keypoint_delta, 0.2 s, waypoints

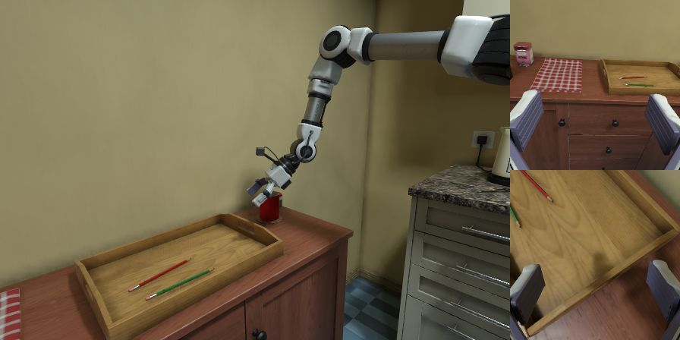R -17 270 803, -75 65 -13, -17 -1 98, 96. L -75 91 4, -60 7 80, 80 -5 60, 96. Camera 412, -1 22 98, 100 2 0

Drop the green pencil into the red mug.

R432521427538502468486501453 L500500500500500499500500500
